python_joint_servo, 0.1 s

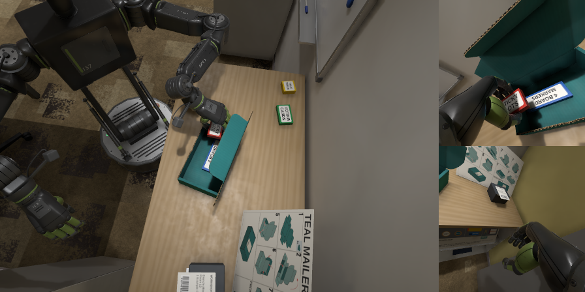R joints 72 57 -47 99 63 -82 27, 562 -316 964, 9 0 -100, 99 9 9, 35, tips 15 21 124, 21 72 125, 4 72 125, -12 72 122, -27 74 109. L joints 93 35 -84 98 53 -104 95, 557 196 917, 4 4 -100, -77 -64 -5, 44, tips 16 -20 124, 21 -79 125, 4 -79 125, -13 -80 122, -28 -76 109. Torso joints 296. Base. Camera 849 -49 1689, -27 26 -93, 61 79 4
right.servo_j([1.254, 0.993, -0.812, 1.725, 1.091, -1.426, 0.478])
right.gripper.move(0.035)
right.move_thumb(0.015, 0.021, 0.124)
right.move_index(0.021, 0.072, 0.125)
right.move_middle(0.004, 0.072, 0.125)
right.move_ring(-0.012, 0.072, 0.122)
right.move_little(-0.027, 0.074, 0.109)
left.servo_j([1.624, 0.615, -1.473, 1.716, 0.932, -1.810, 1.666])
left.gripper.move(0.044)
left.move_thumb(0.016, -0.020, 0.124)
left.move_index(0.021, -0.079, 0.125)
left.move_middle(0.004, -0.079, 0.125)
left.move_ring(-0.013, -0.080, 0.122)
left.move_little(-0.028, -0.076, 0.109)
torso.move(0.296)
base.move(0.000, 0.000, 0.000)

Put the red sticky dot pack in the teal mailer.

right.servo_j([1.264, 0.991, -0.813, 1.722, 1.096, -1.434, 0.476])
right.move_thumb(0.015, 0.022, 0.124)
right.move_ring(-0.012, 0.073, 0.122)
left.servo_j([1.626, 0.462, -1.477, 1.534, 0.920, -1.723, 1.564])
left.gripper.move(0.030)
left.move_thumb(0.016, -0.038, 0.120)
left.move_index(0.021, -0.069, 0.124)
left.move_middle(0.004, -0.072, 0.124)
left.move_ring(-0.013, -0.077, 0.122)
torso.move(0.292)
